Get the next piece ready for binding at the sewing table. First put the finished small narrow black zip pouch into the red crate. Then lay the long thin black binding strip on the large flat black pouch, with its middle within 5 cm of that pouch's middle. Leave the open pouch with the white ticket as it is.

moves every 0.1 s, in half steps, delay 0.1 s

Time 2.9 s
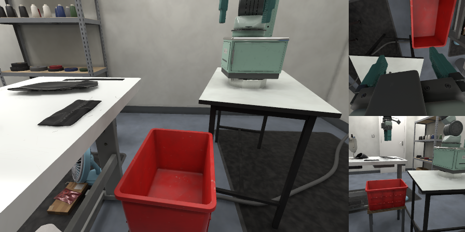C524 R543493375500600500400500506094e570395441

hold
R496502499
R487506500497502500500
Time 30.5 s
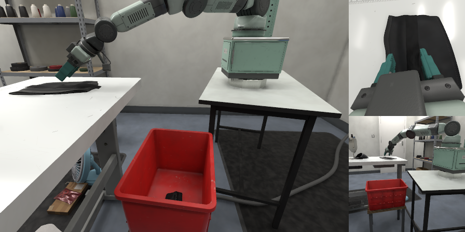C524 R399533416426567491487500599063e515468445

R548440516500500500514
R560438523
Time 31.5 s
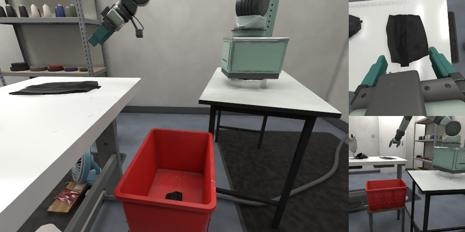C524 R429505428426567490487500599094e534414446

R502498504
hold
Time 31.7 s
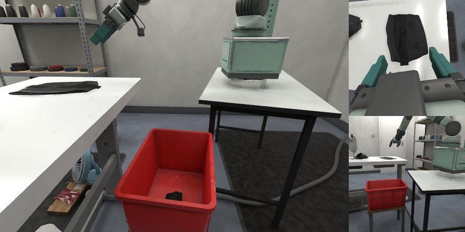C524 R429505428426567490487500599094e534414446

hold
hold
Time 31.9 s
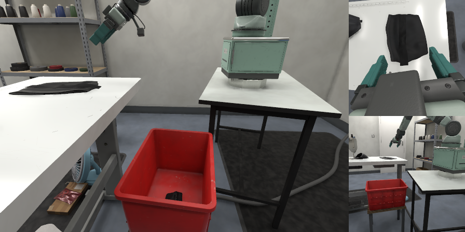C524 R429505429426567491487500599094e534414446

hold
hold
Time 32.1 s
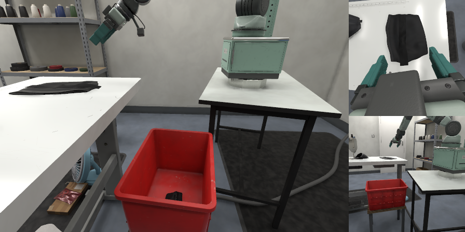C524 R429505429426567491487500599094e534414446

hold
hold
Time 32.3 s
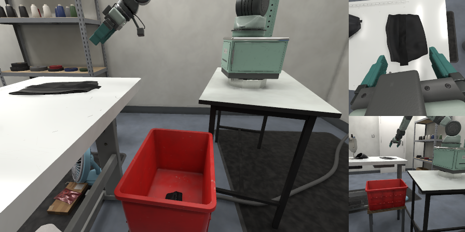C524 R429505429426567491487500599094e534414446

hold
hold
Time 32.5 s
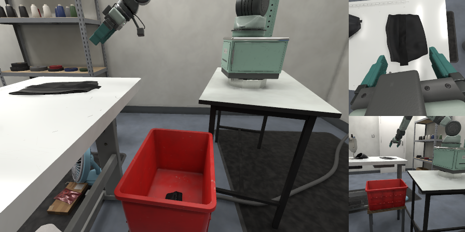C524 R429505429426567491487500599094e534414446

done
